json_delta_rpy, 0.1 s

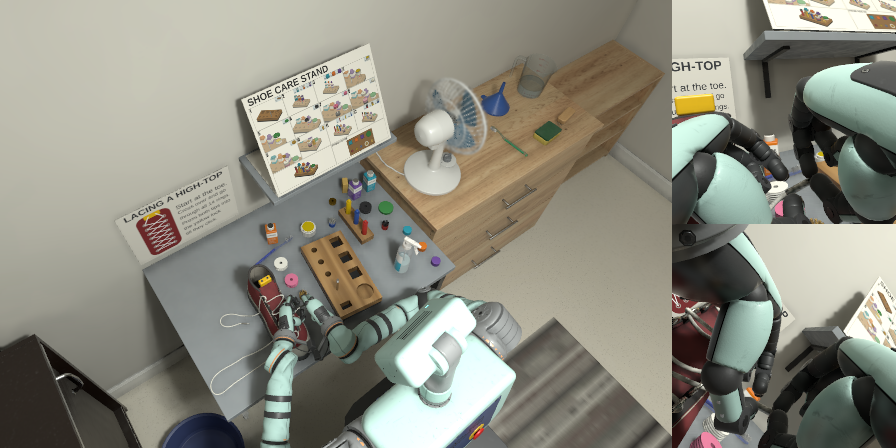R 507 8 123, 68 -9 -72, 72 -1 69, 0, tips 15 32 90, 16 43 92, 5 36 57. L 511 24 114, 21 -77 -60, -90 8 -43, 6, tips 14 -26 91, 15 -53 92, 5 -37 62. Base. Camera -18 365 1505, 42 -36 -83, -62 -78 3

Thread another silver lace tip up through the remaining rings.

{"left": {"grip": 0.05, "thumb": {"thumb_x": -0.1, "thumb_y": -2.9, "thumb_z": 0.0}, "index": {"index_x": 0.2, "index_y": 2.8, "index_z": -0.2}}}
